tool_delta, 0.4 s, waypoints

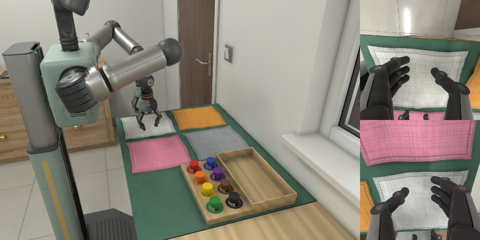R -169 665 1237, 0 100 0, -96 0 -27, 47, tips 0 -33 145, 23 31 146, 0 31 146, -23 32 146. L -220 665 1418, 1 100 1, 96 -1 26, 45, tips 0 33 145, 23 -30 146, 0 -30 146, -23 -30 146. Base. Camera 721, -1 46 89, 100 2 0

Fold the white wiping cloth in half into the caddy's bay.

R500499536499500500499t500500500i500500500m500500500r500500500 L500496538500500500500i500499500m500499500r500499500 B500500500
